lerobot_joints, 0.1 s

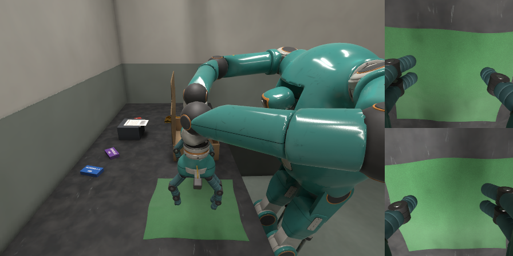R joints 97 13 -80 70 -91 82 79, 452 104 102, 1 0 -100, -100 7 -1, 77, tips 0 -48 145, 12 46 147, -12 46 147. L joints 75 70 -70 103 -92 81 45, 456 280 100, 0 0 -100, 100 -7 0, 77, tips 0 48 145, 12 -47 147, -12 -47 147. Torso joints 481. Base. Camera 483 680 495, -4 -91 -42, -100 4 1
{"right_j1.pos": 97.1, "right_j2.pos": 13.3, "right_j3.pos": -80.3, "right_j4.pos": 69.6, "right_j5.pos": -90.9, "right_j6.pos": 82.2, "right_j7.pos": 79.4, "right_grip.pos": 61, "right_thumb_x.pos": 0.0, "right_thumb_y.pos": -47.7, "right_thumb_z.pos": 145.4, "right_index_x.pos": 11.5, "right_index_y.pos": 46.3, "right_index_z.pos": 146.8, "right_middle_x.pos": -11.5, "right_middle_y.pos": 46.3, "right_middle_z.pos": 146.8, "left_j1.pos": 74.8, "left_j2.pos": 70.2, "left_j3.pos": -70.3, "left_j4.pos": 102.9, "left_j5.pos": -92.0, "left_j6.pos": 80.8, "left_j7.pos": 45.0, "left_grip.pos": 61, "left_thumb_x.pos": 0.0, "left_thumb_y.pos": 47.7, "left_thumb_z.pos": 145.4, "left_index_x.pos": 11.5, "left_index_y.pos": -46.9, "left_index_z.pos": 146.7, "left_middle_x.pos": -11.5, "left_middle_y.pos": -46.9, "left_middle_z.pos": 146.7, "t1.pos": 481.3, "forward.pos": 0.0, "left.pos": 0.0, "turn_left.pos": 0.0}

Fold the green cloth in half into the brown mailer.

{"right_j1.pos": 93.9, "right_j2.pos": 11.7, "right_j3.pos": -82.6, "right_j4.pos": 68.9, "right_j5.pos": -93.4, "right_j6.pos": 79.1, "right_j7.pos": 80.5, "right_grip.pos": 61, "right_thumb_x.pos": 0.0, "right_thumb_y.pos": -48.6, "right_thumb_z.pos": 145.9, "right_index_x.pos": 11.5, "right_index_y.pos": 45.9, "right_index_z.pos": 146.8, "right_middle_x.pos": -11.5, "right_middle_y.pos": 45.9, "right_middle_z.pos": 146.8, "left_j1.pos": 71.1, "left_j2.pos": 68.8, "left_j3.pos": -71.8, "left_j4.pos": 102.5, "left_j5.pos": -95.7, "left_j6.pos": 77.1, "left_j7.pos": 45.0, "left_grip.pos": 62, "left_thumb_x.pos": 0.0, "left_thumb_y.pos": 48.1, "left_thumb_z.pos": 145.7, "left_index_x.pos": 11.5, "left_index_y.pos": -47.3, "left_index_z.pos": 146.7, "left_middle_x.pos": -11.5, "left_middle_y.pos": -47.3, "left_middle_z.pos": 146.7, "t1.pos": 481.0, "forward.pos": 0.0, "left.pos": 0.2, "turn_left.pos": 0.0}
